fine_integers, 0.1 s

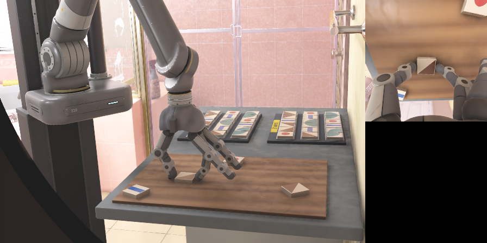R 525 103 32, 1 1 -100, 81 58 2, 48, tips 0 -37 176, 30 125 157, 0 34 179, -30 123 158. Base. Camera 1471 -527 472, -80 53 -26, 57 82 -6
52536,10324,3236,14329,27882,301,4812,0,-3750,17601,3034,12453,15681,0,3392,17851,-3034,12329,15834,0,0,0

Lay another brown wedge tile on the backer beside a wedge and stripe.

52555,10338,3204,14326,27877,320,2933,0,-3248,17601,3034,12449,15724,0,3107,17801,-3034,12439,15765,-3,1,1
